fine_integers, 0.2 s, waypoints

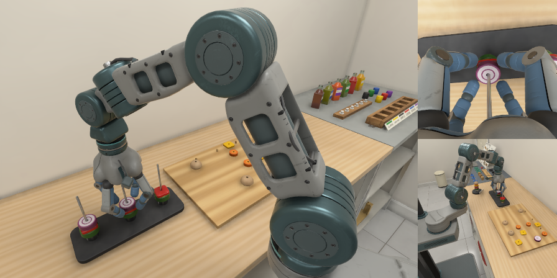R 579 240 76, 0 0 -100, 79 61 0, 49, tips 0 -33 157, 33 0 157, 0 35 157, -33 0 157. Base. Camera 115 343 516, 67 -53 -52, -62 -78 -1
57852,23982,7583,13872,28165,-4,4878,0,-3283,15712,3318,0,15722,0,3495,15726,-3266,0,15738,0,0,0

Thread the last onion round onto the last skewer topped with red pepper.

57863,23994,7604,13870,28163,2,4902,0,-3394,15712,3480,0,15722,0,3389,15721,-3426,0,15738,0,1,2
